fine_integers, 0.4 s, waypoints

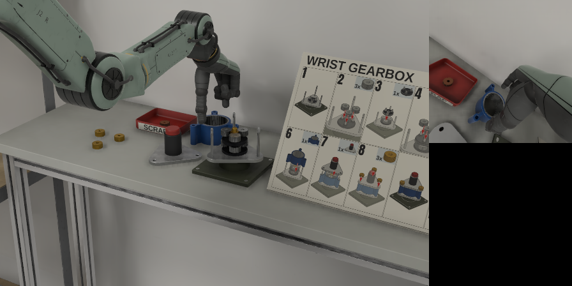R 791 169 80, 0 0 -100, 98 21 0, 64, tips 20 0 149, 19 112 150, 8 52 89, -13 49 79. Camera -399 -909 708, 68 61 -41, 67 -74 0
79088,16867,7993,19726,24436,44,6376,1959,-44,14869,1932,11240,15007,778,5244,8926,-1324,4854,7945

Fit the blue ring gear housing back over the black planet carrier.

79180,16757,5250,19860,24385,-8,6368,1962,60,14871,1924,11256,15004,780,5236,8890,-1324,4853,7954
